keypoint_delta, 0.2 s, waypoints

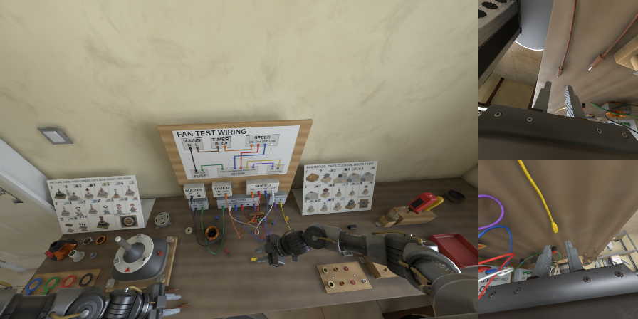R 87 799 247, -66 75 1, -1 1 -100, 28. L -236 800 84, 56 82 12, -21 0 98, 28. Base. Camera 864, 0 67 75, 100 0 0

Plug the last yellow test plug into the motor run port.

R499506501 L500500500 B500500500
